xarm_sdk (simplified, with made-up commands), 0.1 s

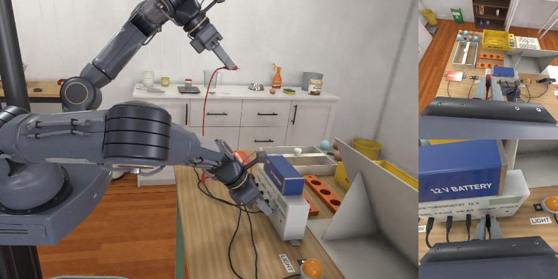R 637 -81 54, 68 10 -73, 14 -99 0, 10. L 518 58 422, 69 10 -72, 14 -99 0, 11. Base. Camera 430 -759 524, 5 93 -37, 100 -3 6
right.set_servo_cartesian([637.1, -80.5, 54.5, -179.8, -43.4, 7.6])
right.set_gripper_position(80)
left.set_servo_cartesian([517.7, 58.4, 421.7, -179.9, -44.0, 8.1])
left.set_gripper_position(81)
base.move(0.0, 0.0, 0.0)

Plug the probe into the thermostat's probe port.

right.set_servo_cartesian([646.7, -81.5, 55.5, -179.9, -43.9, 7.6])
right.set_gripper_position(0)
left.set_servo_cartesian([517.9, 58.4, 421.7, -180.0, -44.0, 8.2])
left.set_gripper_position(4)
